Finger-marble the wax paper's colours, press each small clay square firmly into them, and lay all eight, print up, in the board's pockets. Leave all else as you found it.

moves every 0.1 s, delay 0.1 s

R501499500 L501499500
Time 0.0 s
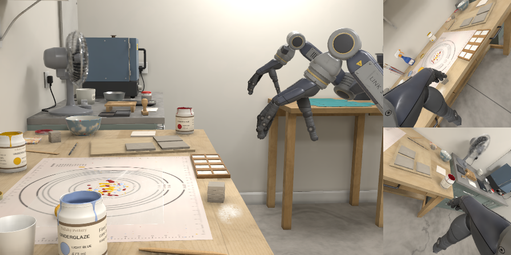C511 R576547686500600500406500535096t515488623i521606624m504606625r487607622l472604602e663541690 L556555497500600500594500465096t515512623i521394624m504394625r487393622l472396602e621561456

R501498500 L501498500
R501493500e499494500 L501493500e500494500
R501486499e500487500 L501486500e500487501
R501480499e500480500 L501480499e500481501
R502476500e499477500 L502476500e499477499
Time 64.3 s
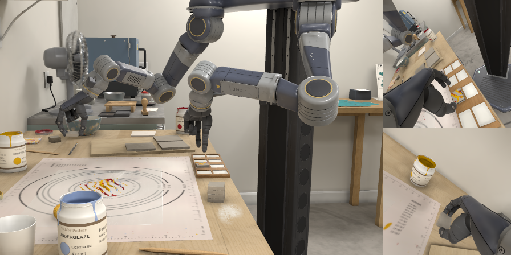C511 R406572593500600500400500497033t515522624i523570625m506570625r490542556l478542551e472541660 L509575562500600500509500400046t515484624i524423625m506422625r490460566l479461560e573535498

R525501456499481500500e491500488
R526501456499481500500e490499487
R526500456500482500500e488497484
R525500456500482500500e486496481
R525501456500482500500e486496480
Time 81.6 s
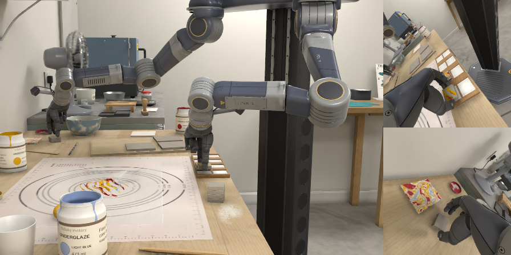C511 R369586664500600500445501584050t514514624i524579626m506579626r490540566l479539560e460528663 L509586546500600500504500400033t515477624i524429625m506429625r490457556l478458551e580536498

R502507500t501504500i500495500m500495500 L501505500
R501505500t501512500i500488500m500488500
R501502500t501505499i500498499m500498499l500500499 Lt501490498i500505499m500505499
Rt500502500i500497500m500497500l500500499 Lt500496500i500502500m500502500
Rt500501499i499496499m500497499 Lt500501500i500499500m500499500
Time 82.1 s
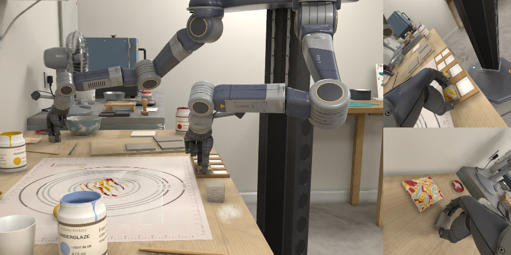C511 R369588664500600500445501584038t515520624i524573625m506574625r490540566l479539559e460528662 L509587546500600500504500400034t515478624i524429625m506428625r490457556l478458551e580537499

Rt500507499i499492499m500493499r500500499l500500499 Lt500502500i500498500m500498500
Rt501513498i499491499m500492498r500500497l500500497 Lt500503500i500496500m500497500
Rt501515497l501500497 Lt500504500i500495500m500496500
Rt501515497r500500497
Rt501515497i499493498m499494498r500500497l501501498
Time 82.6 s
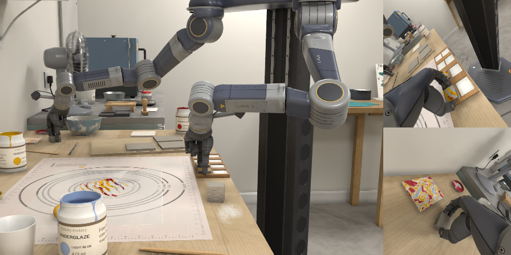C511 R369588664500600500445501584033t515521624i524569626m507570625r490540562l479539556e460528662 L509587546500600500504500400044t515482624i524423625m506423625r490457556l478458551e580537498

Ri499492498m499493498l500500498
Rr500500497l500500498
Rr500500497l500500498
hold
hold
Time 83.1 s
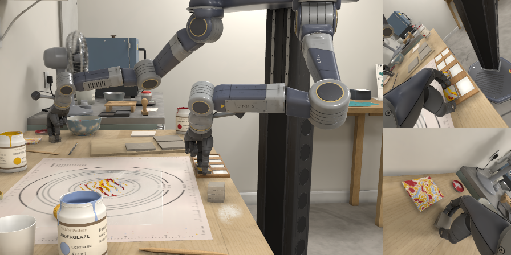C511 R369588664500600500445501584033t515521624i524569626m506570625r491540559l479539553e460528662 L509587546500600500504500400045t515483624i524423625m506423625r490457556l478458551e580537498

Rr499501498l500501499 L501500502
L501500504
R501494500 L501500504
R502488500r500501499l500501499 L502500503
R502481500e499493506 L502500502m500499500
